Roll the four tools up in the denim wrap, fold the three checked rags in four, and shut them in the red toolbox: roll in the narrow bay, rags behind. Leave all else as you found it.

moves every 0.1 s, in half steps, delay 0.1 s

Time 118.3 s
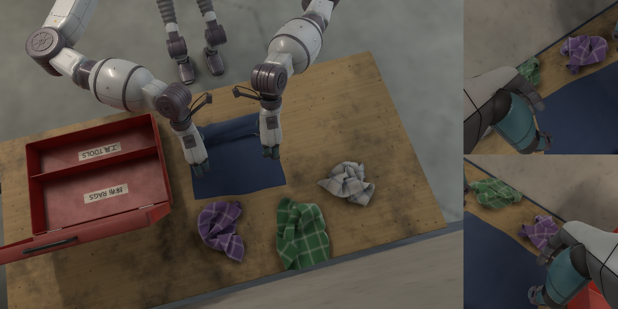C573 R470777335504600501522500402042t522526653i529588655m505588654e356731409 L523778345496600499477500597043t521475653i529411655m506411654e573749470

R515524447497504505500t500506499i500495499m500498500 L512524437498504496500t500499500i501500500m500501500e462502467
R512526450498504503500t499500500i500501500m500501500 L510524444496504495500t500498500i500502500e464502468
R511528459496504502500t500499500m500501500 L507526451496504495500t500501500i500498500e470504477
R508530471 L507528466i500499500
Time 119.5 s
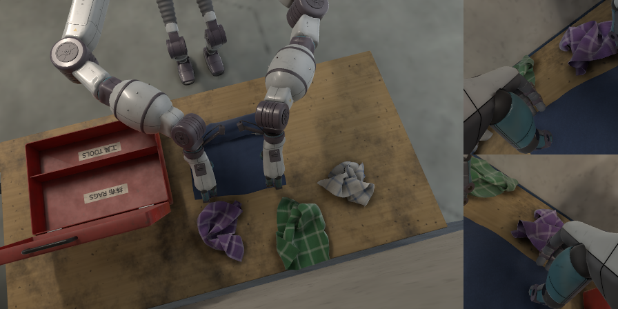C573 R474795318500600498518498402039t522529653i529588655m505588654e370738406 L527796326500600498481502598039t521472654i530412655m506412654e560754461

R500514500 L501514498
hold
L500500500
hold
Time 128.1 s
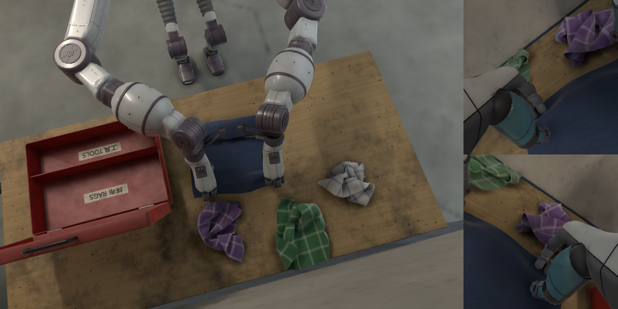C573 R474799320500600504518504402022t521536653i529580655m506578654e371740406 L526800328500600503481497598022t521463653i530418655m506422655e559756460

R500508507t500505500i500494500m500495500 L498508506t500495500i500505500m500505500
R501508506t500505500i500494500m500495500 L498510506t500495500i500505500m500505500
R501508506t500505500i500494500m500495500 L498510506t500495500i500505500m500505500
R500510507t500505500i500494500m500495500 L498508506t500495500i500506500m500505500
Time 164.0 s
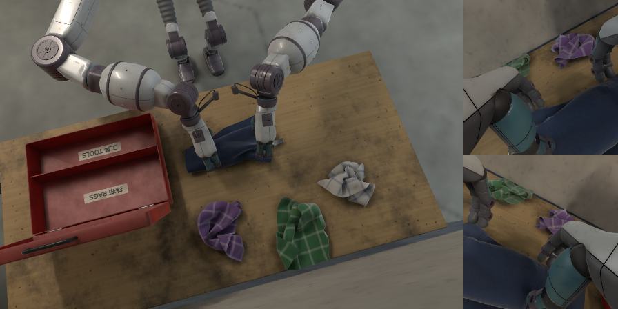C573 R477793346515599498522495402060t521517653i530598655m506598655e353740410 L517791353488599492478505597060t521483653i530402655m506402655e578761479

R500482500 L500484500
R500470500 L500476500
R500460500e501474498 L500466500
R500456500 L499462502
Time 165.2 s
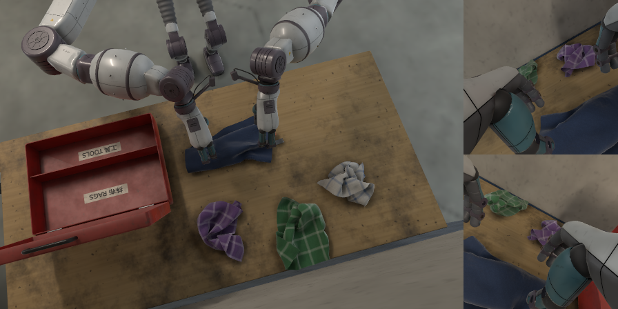C573 R474773348511599498523495403060t521517653i530598655m506598655e351729411 L519773358491599493478504597060t521483653i530402655m506402655e580751479

R470472518502498511500 L515472545507498493500
R470470518502498511500 L515472545508496491500
R477474516500498510500 L514474539506498492500e514470512
R481480514502498508500 L512480532505498493500e512476511
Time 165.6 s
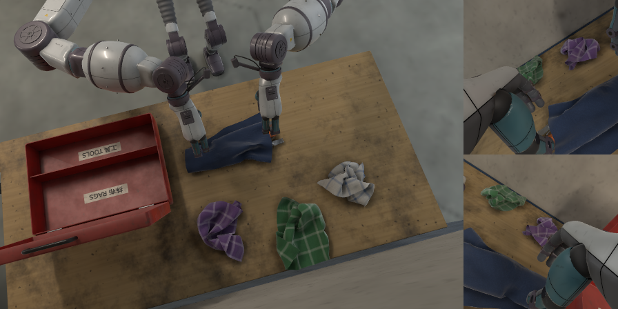C573 R467766352503600499524499403060t521517653i530598655m506598655e347724412 L523766368497600498476501597060t521483653i530402655m506402655e585746484

R487488508 L508486520
L503496509504500498500
hold
hold
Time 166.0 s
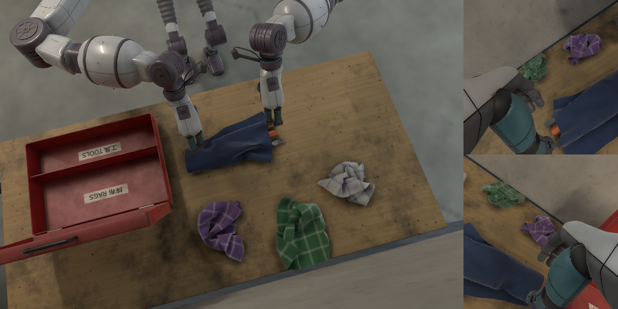C573 R465764354500600500525500403060t521517653i530598655m506598655e347723413 L524764372500600500475500597060t521483653i530402655m506402655e586744484

hold
R502502501498500499500t500504500i500496500m500496500 L497502501497500501500t500495500i500504499m500504500
R502506504494498498500t500507500i500493500m500493500 L495508504494500501500t500494500i500506499m500507500
R502516504491498496500t500510500i500495500m500495500 L491516506490500500500m500505500
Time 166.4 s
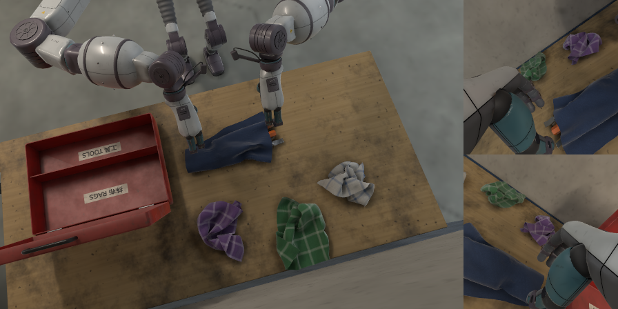C573 R465764353500600499525499403057t521519653i530596655m506596655e346724413 L524764372500600499475501597056t521480653i530404655m506404655e586745485

R504524505487498494500t500504500i500494500m500495500 L488522511485498497500t500496500i500504500m500505500
R507530507483498493500t500504500i500495500m500495500 L484528513481498496500t500497500i500504500m500505500
R507532507480496491500t500500499i500498500m500499500 L481534514478498497500t500497500i500504500
R509534508480496491500t501507499i500496499m500498499 L480538515477498499500t500496500
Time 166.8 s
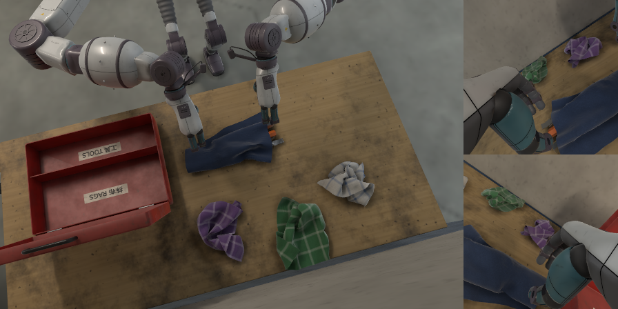C573 R466768354504599490526490404044t521526653i530590655m506590655e344727413 L522768373501599490475510596046t521476653i530409654m506410655e588749488

R506536509480496491500t500502500i500499500m500499500 L480536515477498499500t500499500i499500500
R508536510480496491500t500503500i500496500m500498500e483526507 L480536515478498497500t501494499i500503499m500503499
R507536507480496491500t500507499i500494499m500496500 L481536514480498498500t500499500i500501500m501500500e509532526
R507536507480498491500t500499500i500501500m500499500 L478536514480500498500t500496500i500502500m500501500e506530523
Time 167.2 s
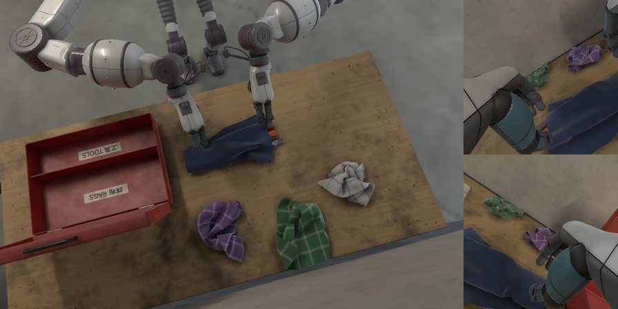C573 R468775355511597476528474407038t522529653i530587655m506588654e339733415 L518776376504596474473526593040t521473653i530412654m506413654e590756493

R507536507481498492500 L481534514480498498500t500501501i500498501m500499501e504532522
R507536507484496491500 L484536513482498497500i500499500m500499500e502536518
R505532503487496494500m500501500 L490534508486498500500i500499500m500499500e500532514
R503532499491498496500 L493532503491500499500
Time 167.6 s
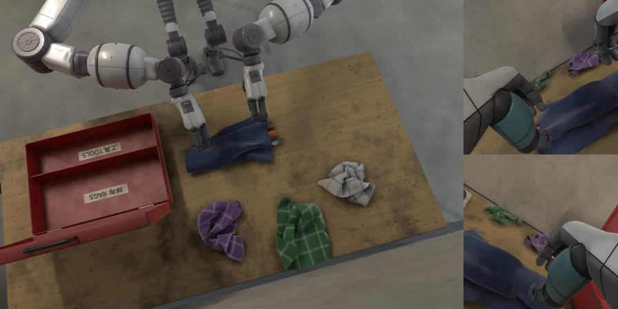C573 R470782356517592464528461412038t522529653i530587655m506587654e337739416 L514782378506592460473540588039t521471653i530412654m506413655e591763498

R504528498 L497528498496500499500
R502528497 L499526494
R502526494 L501528496
R502526494 L502526494
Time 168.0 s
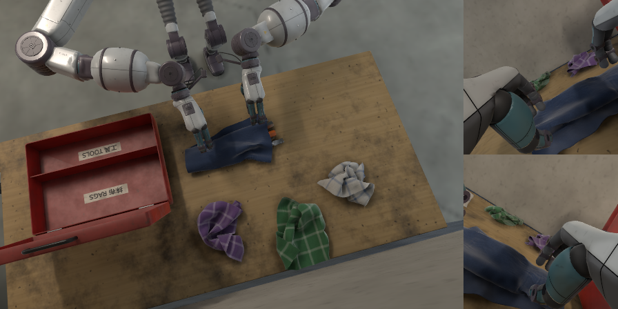C573 R470788356519590461528457414039t521529653i530588655m506588654e337743417 L513788378506590457473543586039t521472654i530412654m506412655e590767499

R501526496 L502524494
R501524496 L501524496
R501520496 L501522496e501504503
R502514497 L502514497498500499500
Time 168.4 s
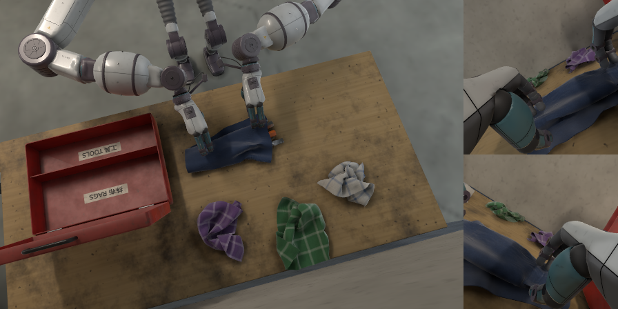C573 R471793355519590461528457414039t521529653i530588655m506588654e337746417 L514794377506590457473543586039t521472654i530412654m506412655e589770499

R501508498 L501506498
R500504500 L500504500
hold
hold
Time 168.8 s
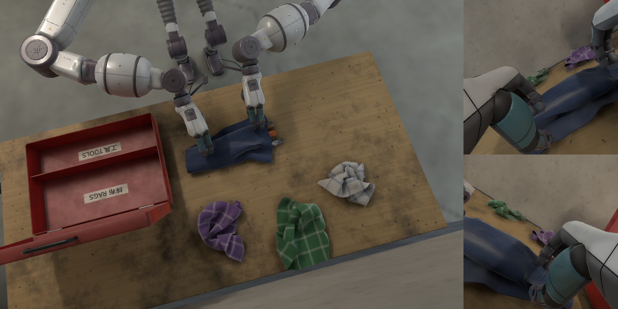C573 R471795354519590461528457414039t521529653i530588655m506588654e338747417 L514796376507590456473544586039t521472654i530412654m506412655e589770500

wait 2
R500502500 L500502500
R501504498 L501502498
L501504498
R501502498 L501504498
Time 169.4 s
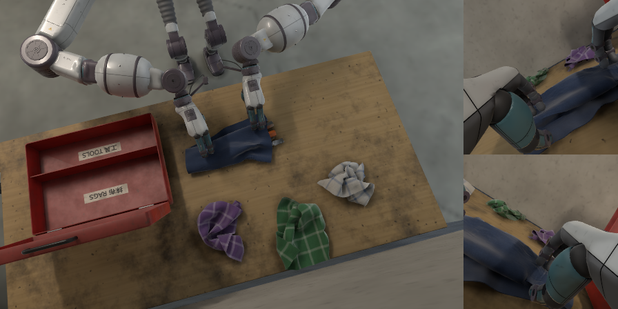C573 R471796354519590461527457414039t521529653i530588655m506588654e338747417 L514796376507590456473544586039t521472654i530412654m506412655e589771500

R501502498 L499504497
hold
R500502500
hold
hold
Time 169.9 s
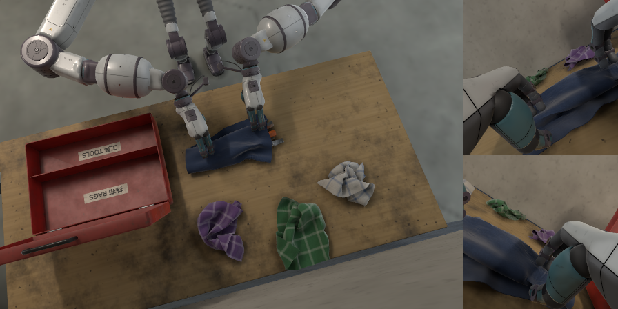C573 R471796354520590461528457414039t521529653i530588655m506588654e338748417 L514797375507590456473544586039t521472654i530412654m506412655e589771499

Lt500500499
L500502500
R501502498 L500504500
R501504498 L501504498
R501504498 L501504498
Lt500497500i500501500m500502500
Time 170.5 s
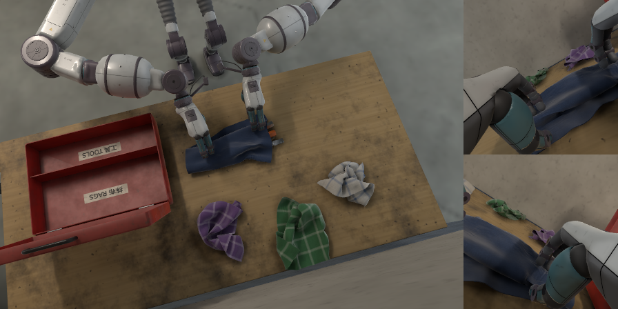C573 R471796354520590461528457414038t521529653i530588655m506588654e338748417 L514797375507590456473544586039t522471653i530412654m506412655e589771500

L499504497t500494499i500504499m500503499
R499504497t500499501 Lt500493499i500505499
hold
Lt500499500i500500501m500501500
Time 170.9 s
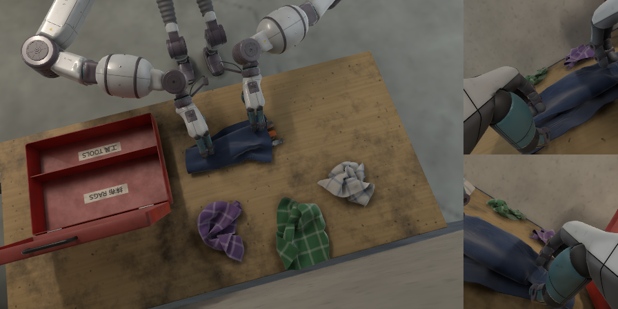C573 R471796354520590461528457414038t522530653i530588655m506588654e338748417 L514798375507590456473544586030t522465652i530416653m506415654e589771499

Rt499497500 Lt500502501
Lt500503501
hold
Lm500501501
R500504500t499497501
L500502500t500502500
Rt499496501 L501504498t500501501
hold
L501506498
Lm500501500
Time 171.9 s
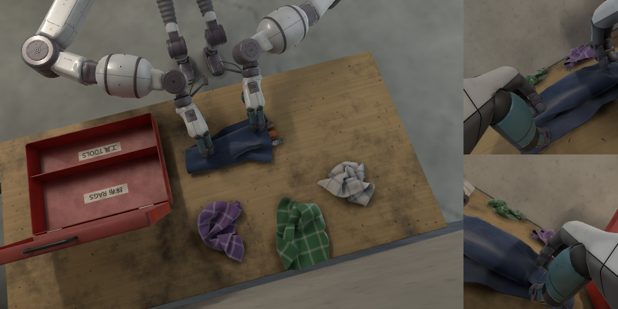C573 R471796354520590461527457414038t521529653i530588655m506588654e338748417 L514797375507590456473544586030t522466653i530415654m506416655e589772499

Rt499495500 Li500501500
L501504498
hold
Lt500501500
Lm500501500
Rt499495501
hold
R499506502 L500506500
R498506506 L498506503
R498506511 L498506506502500501500
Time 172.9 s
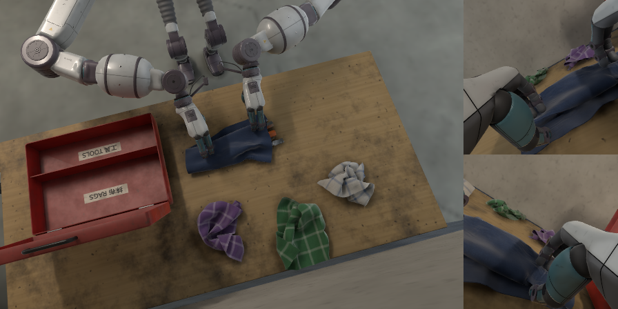C573 R471796354520590461527457414039t521529653i530588655m506588654e338748417 L514798375507590456473544586029t522466653i530416654m506417655e589772500

R495508514 L496506509
R496510517502500501500 L498508511503500499500
R495510518 L496510512503500499500
R495510518502502501500t500492501 L496510512504500501500
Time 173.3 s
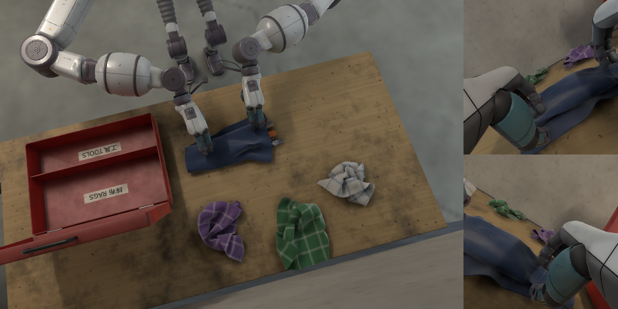C573 R470796356519590461527457414037t521530653i530588655m506588654e337748417 L513798377507590456473544586029t522466653i530416654m506416655e589772500

R493512517 L496512512
R495512518501500503500t500491501 L498510511504498501500
R495514518502500504500 L498508511
R494514520t499489501 L495508511504500501500
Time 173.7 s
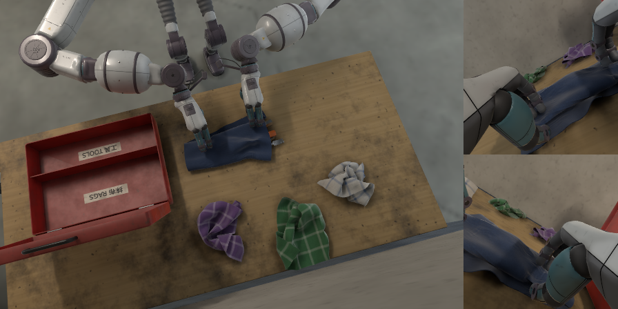C573 R469797361518590461527457414036t521532653i530588655m506588654e336748418 L512798380507591458473542587025t522462652i530416654m506418655e589772501

R492514519503500502500t499488501 L496510512504500501500
R493514517506500502500t499487501 L496510512507500500500
R494514515509500504500t499486502 L496512509511500502500
R497514515511500505500t499485502 L496510509512500504500
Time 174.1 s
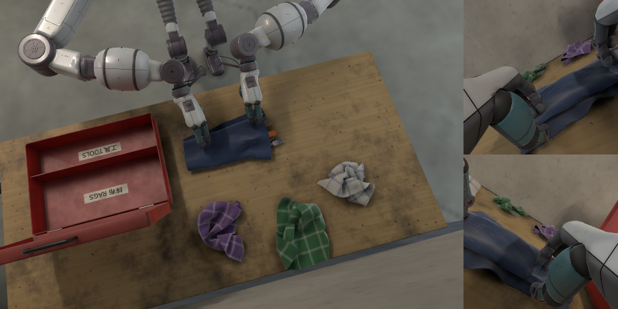C573 R468797364517591463527460413035t522532652i530588655m506588654e335748418 L512799382506592460472540588023t523460652i530416654m506418655e589772501

R497514515514500505500t499484502 L496510509512500504500
R496514517514500505500t499484502 L496512512515500503500
R494514515514500505500t499484502 L496512512515500503500
R494514515512500504500t499484502 L498510511515500503500
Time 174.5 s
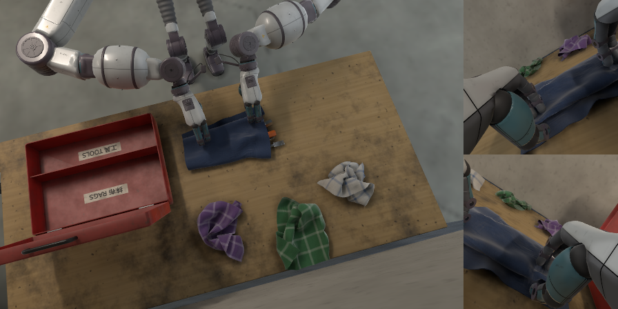C573 R467797367515595471528468410037t521531653i530588655m506588654e335746418 L511799384504595468472532590022t522459651i530416654m506418655e589771500

R495514514512500504500 L496510509514500505500
R494512515514500505500t500485501 L496510509514500505500
R494512515514500505500 L498510511515500503500
R494512515514500505500 L498510511515500503500
